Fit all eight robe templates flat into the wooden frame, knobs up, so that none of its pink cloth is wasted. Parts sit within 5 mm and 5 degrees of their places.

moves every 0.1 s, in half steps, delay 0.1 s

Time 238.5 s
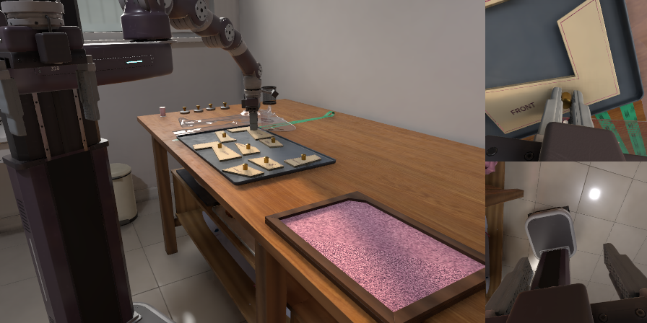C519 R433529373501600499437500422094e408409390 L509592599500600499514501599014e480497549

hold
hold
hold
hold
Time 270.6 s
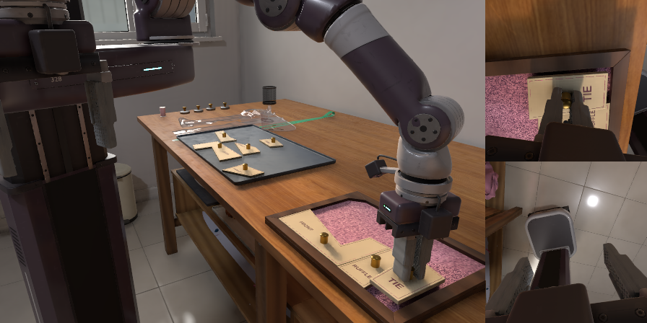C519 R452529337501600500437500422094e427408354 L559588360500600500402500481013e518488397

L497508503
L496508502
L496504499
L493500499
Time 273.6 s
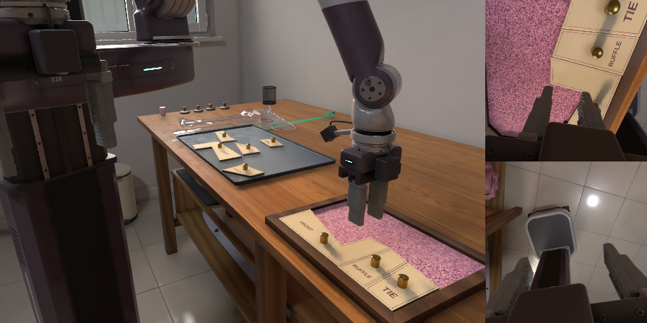C519 R452529337501600500437500422094e428409354 L550580394500600499414500448035e520462413

L476500619501462501500
L473500619501464501500
L472500618501464501500
L471498619503464500500
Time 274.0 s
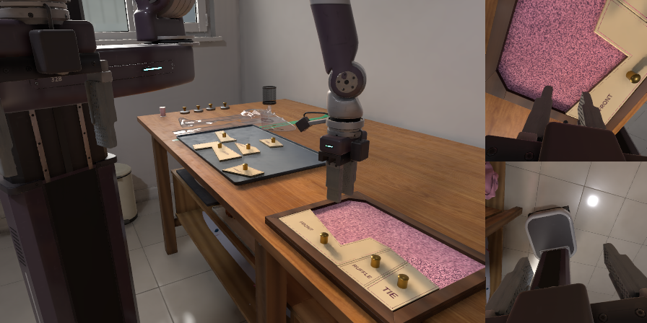C519 R452529337501600500437500422094e428409354 L545580418500600499431499428035e521457427

L471498619503464500500
L469500618503464500500
L466500618501462501500
L466500618501462501500
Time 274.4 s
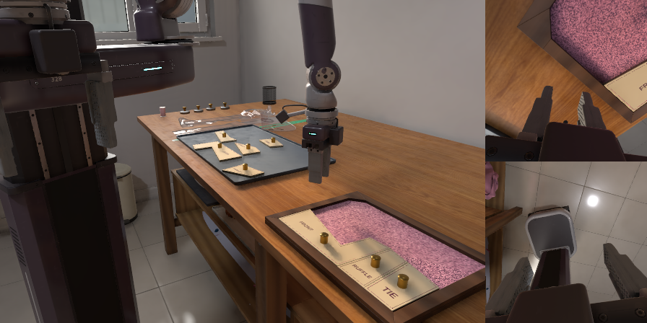C519 R452529337501600500437500422094e428409354 L539580442500600499452499412035e521454444

L465498616503464500500
L461500618503464500500
L460498615501464501500
L460498615500464500500
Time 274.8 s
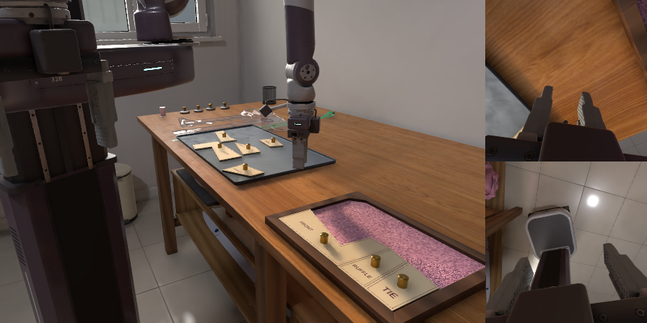C519 R452529337501600500437500422094e428409354 L532580466500600499476499403035e519454463

L458498615501464499500
L455498616503462500500
L453500614501462501500
L453500614501464501500
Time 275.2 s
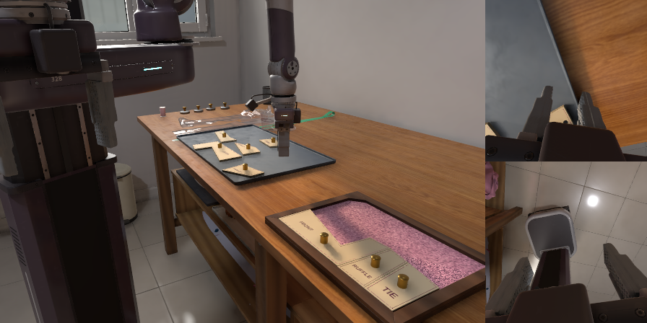C519 R452529338501600500437500422094e428409354 L522580491500600499505499400035e511454481

L452498613501464501500
L449498613503464500500
L449498613503464500500
L450498612501464501500
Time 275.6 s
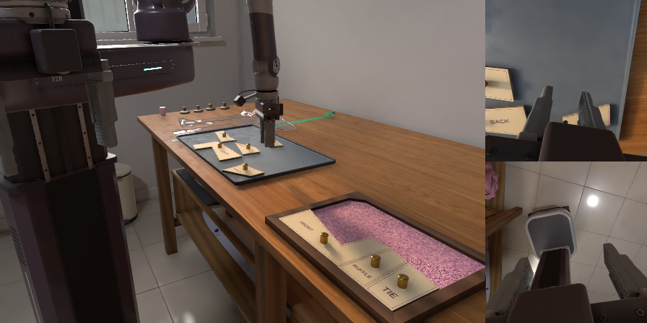C519 R452529338501600500437500422094e428409354 L514580511501600499527499404035e500456496

L450500609501462501500
L451504604501462501500
L459512587503464503500
L469518567503466503500
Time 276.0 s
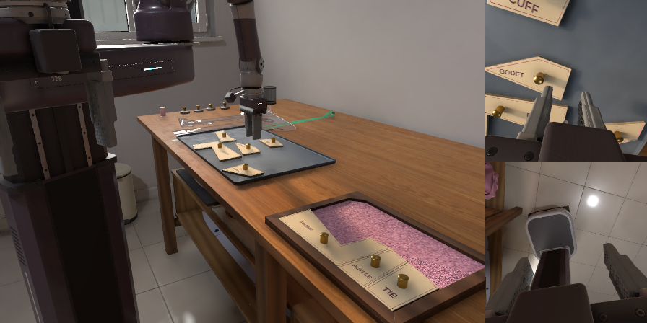C519 R452529338501600500437500422094e428409354 L504582534500600499554499416035e491460506

L481520539503472500500
L490518518503482500500
L496510507503490500500
hold
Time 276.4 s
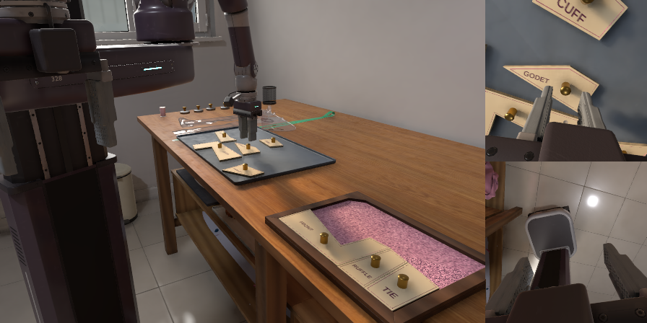C519 R452529338501600500437500422094e428409354 L502585537500600500563500422035e489465509

hold
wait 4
L500498497
hold
hold
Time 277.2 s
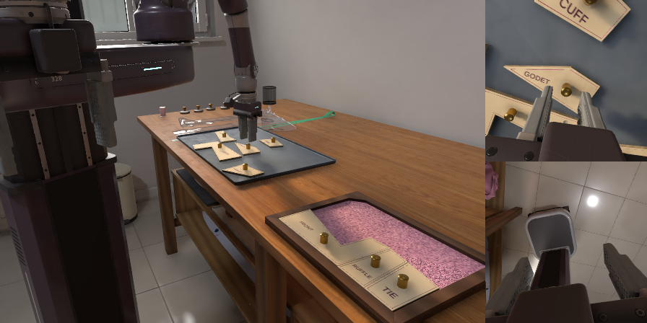C519 R452529338501600499437500422094e428409354 L502585537500600500563500423035e489465509

hold
L499510499
Re501500499 L499522499e499526499
L499528499
L499526499
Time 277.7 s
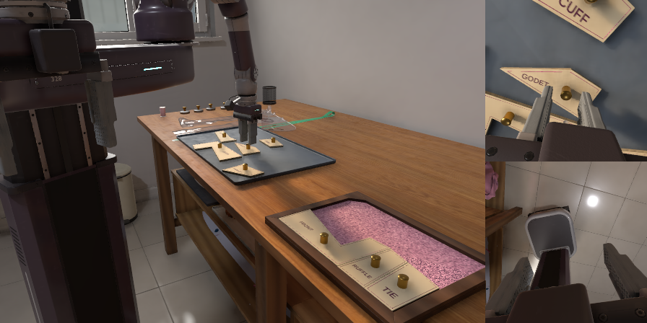C519 R452529338501600499437500422094e428408354 L502589537500600500563500423035e489469509

L499520499
L500512497
hold
L499500499
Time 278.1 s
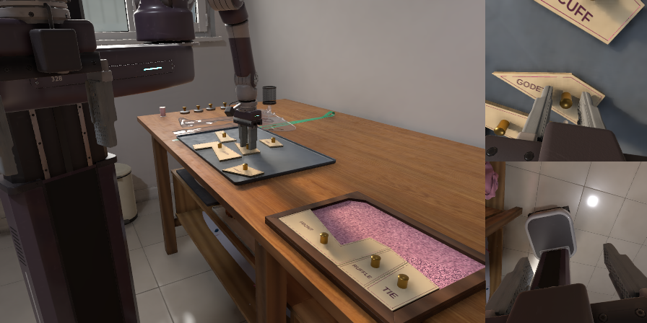C519 R452529338501600499437500422094e428408354 L502592537500600500563500423035e489472510

hold
L499498499500500500465
hold
hold
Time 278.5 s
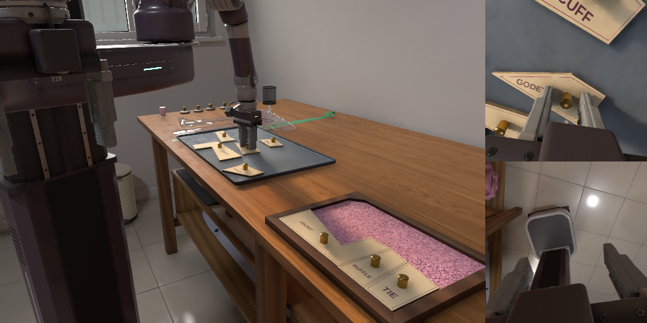C519 R452529338501600499437500422094e428409354 L502592537500600500563500423014e489472510

hold
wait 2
L499480499
L501462493
L511446473
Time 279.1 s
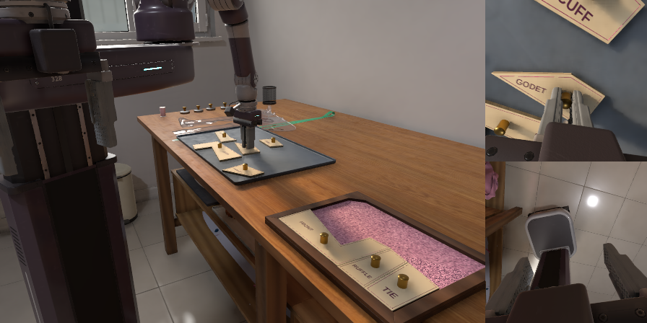C519 R452529338501600499437500422094e428408354 L502590537500600500563500423014e489468509

L524442446
L536454419
L542474400
L547488391
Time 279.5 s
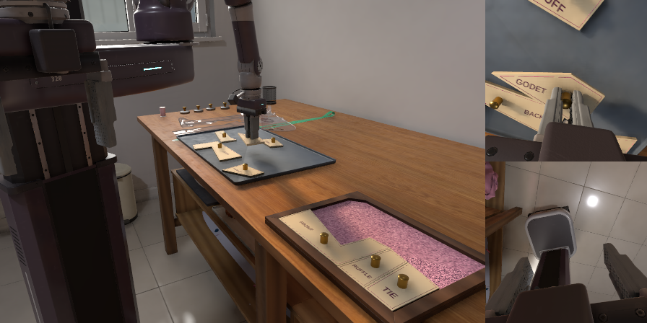C519 R452529338501600499437500422094e428409354 L508580525500600501563501423014e495457500

L547496391
L545498390
L544500389
L542498387
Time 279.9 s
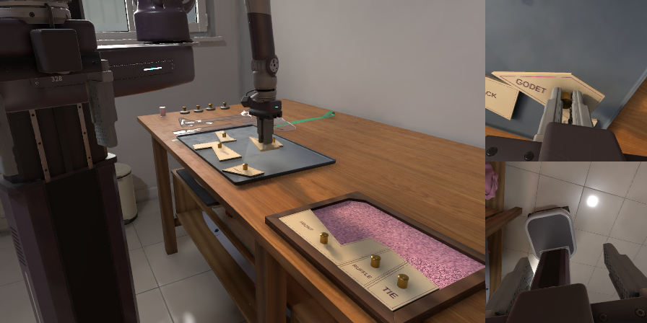C519 R452529338501600499437500422094e428408354 L517579503500600501563501423014e505454488

L541498389
L540500388
L538500386
L537500385
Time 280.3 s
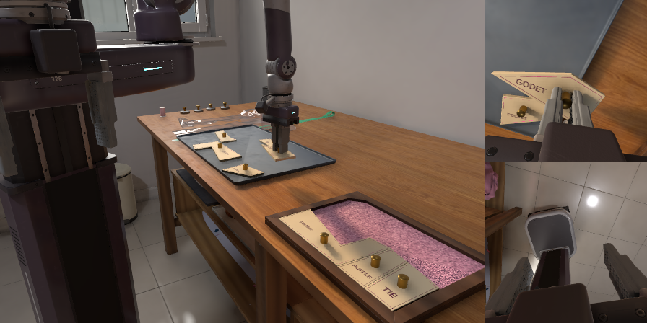C519 R452529338501600499437500422094e428408354 L526579481500600501563501423014e514453472

L534498385
L532498384
L530498384
L530500384496500499500
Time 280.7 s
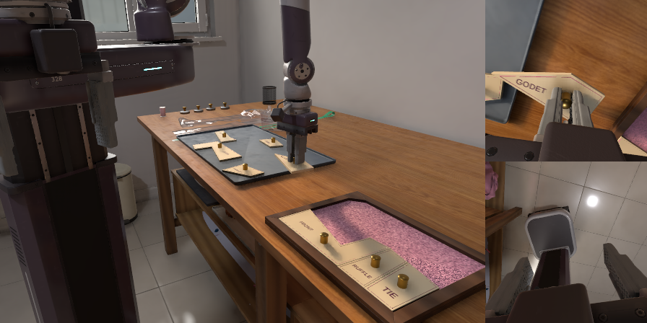C519 R452529337500600499437500422094e428408354 L534579458500600501563501423014e519453453

L528500382
L527498384
L527498384
L525498383
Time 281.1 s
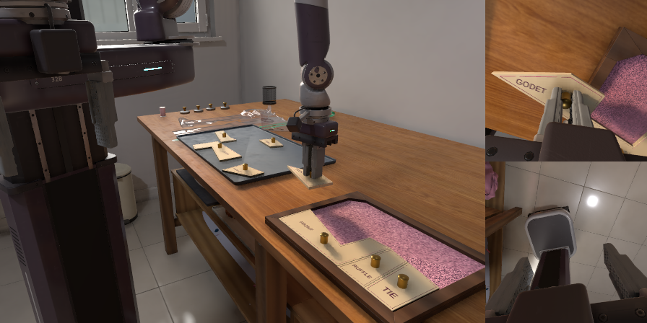C519 R452529337500600499437500422094e428408354 L540580432500600501563501423014e521454435

L524498381
L523502386
L519510393
L516524417
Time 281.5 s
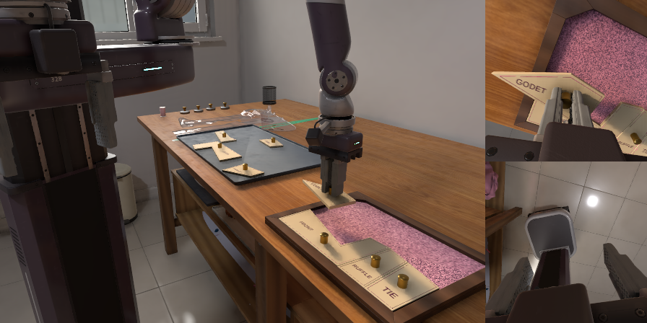C519 R452529337501600499437500422094e428408354 L545580411500600501563501423014e521458420

L510534444
L504534471
L500526492
L500512500
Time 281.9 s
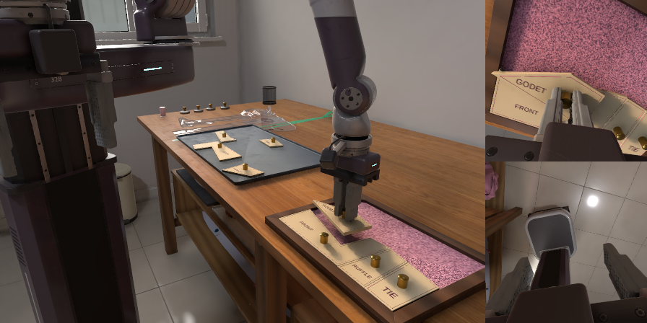C519 R452529337501600500437500422094e428408354 L547587401500600500563500423014e521466415

hold
hold
hold
L497500500
L494500500500502500500
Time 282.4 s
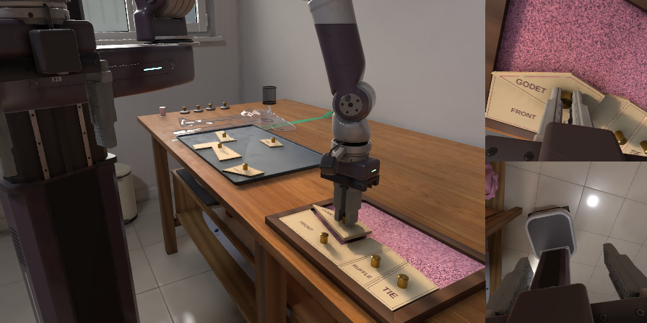C519 R452529337501600500437500422094e428408354 L547588401500600500563500423014e521466415

L494502500
L496506502
L497508500
L497508500
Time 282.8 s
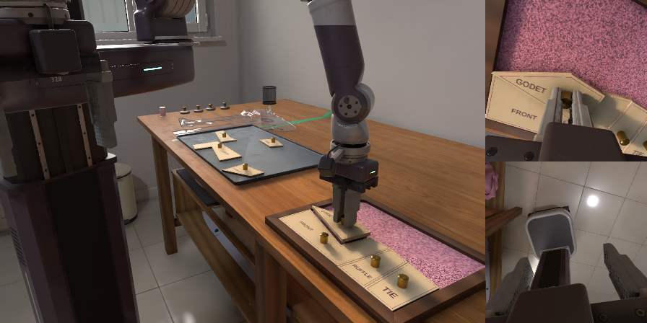C519 R452529337501600500437500422094e428408354 L546589402500600500563500422014e521468415

L497506500
L496502499
L496500496
L494498495
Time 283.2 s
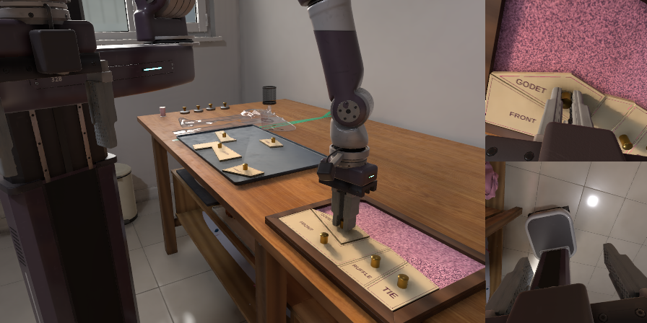C519 R452529337501600500437500422094e428408354 L546590401500600500563500422014e521469414

L494500497
L496502499
L497504500
hold
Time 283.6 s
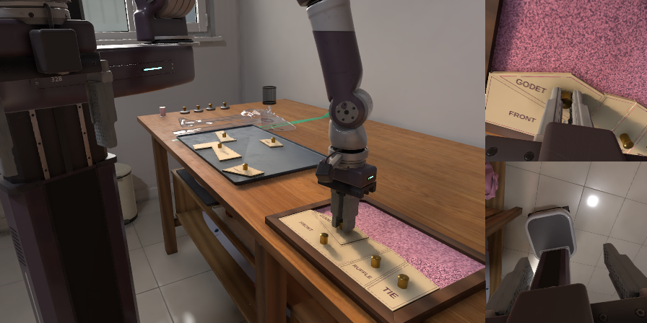C519 R452529337501600500437500422094e428408354 L546591401500600500563500422014e521469414

hold
L497500500500500500522
hold
L497500500
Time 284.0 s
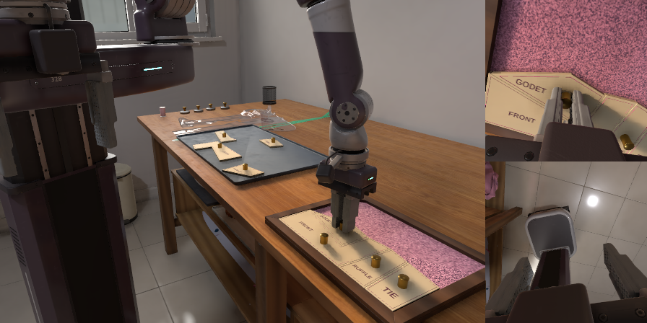C519 R452529337501600500437500422094e428408354 L546591400500600500563500422036e521469414

hold
L497496503
L499482501
L497464506
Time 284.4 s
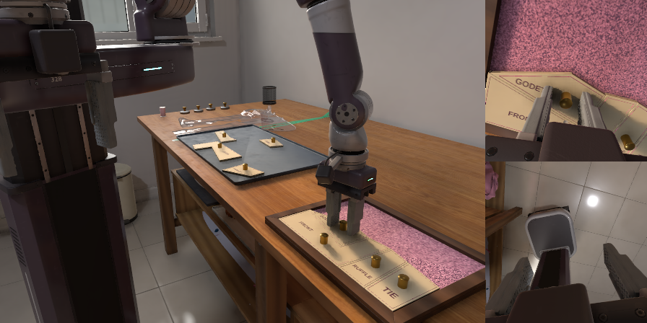C519 R452529337501600500437500422094e428408354 L545591401500600500563500422036e521468414

L493450529
L486448557
L480462585
L480478603
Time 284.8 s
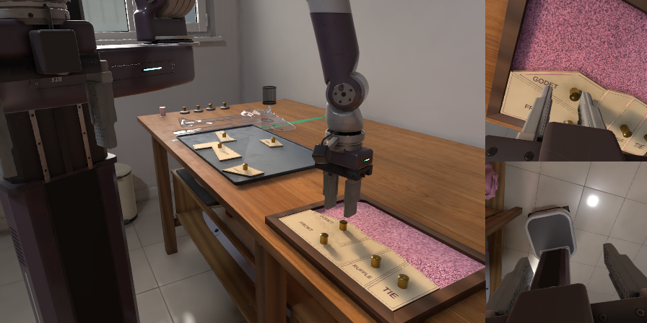C519 R452529337501600500437500422094e428408354 L544581408501600500563499422036e520458421

L477492612
L477498612
L475500615503500500500
L473500613
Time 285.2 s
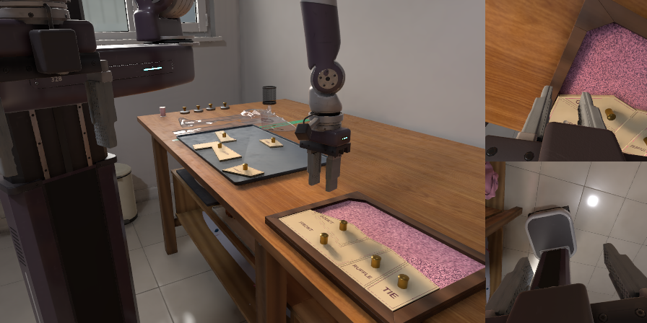C519 R452529337501600500437500422094e428408354 L540580431500600499563499422036e521454437

L472500612
L470498613
L470498613
L469500612
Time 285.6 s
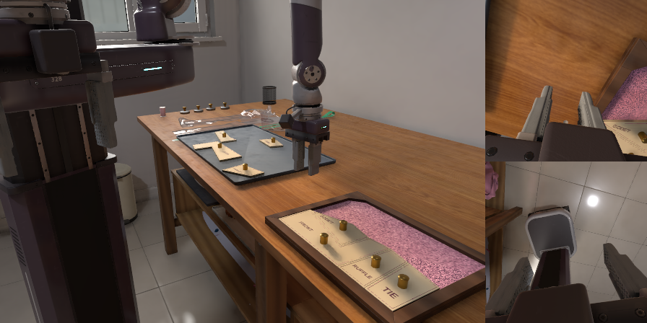C519 R452529337501600500437500422094e428409354 L534580454500600500563500422036e521453455

L469500612
L467498611
L466498612
L465498611
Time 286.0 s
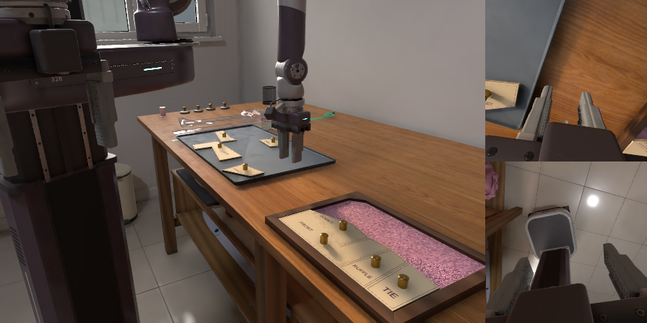C519 R452529338501600500437500422094e428409354 L527580476500600500563500422036e518453475

L465496611
L463496612
L462496611
L460496610
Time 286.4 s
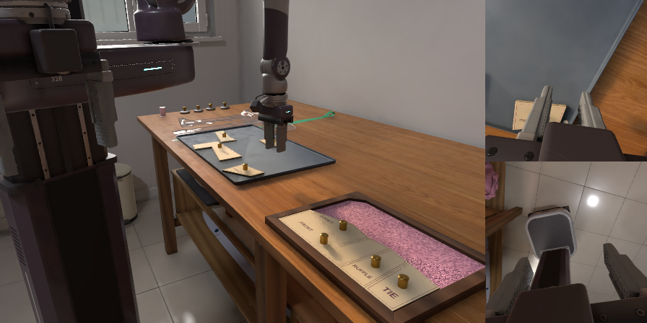C519 R452529338501600500437500422094e428409354 L518580501500600500563500422036e512453495

L459496608
L456498608
L452498607
L447498603
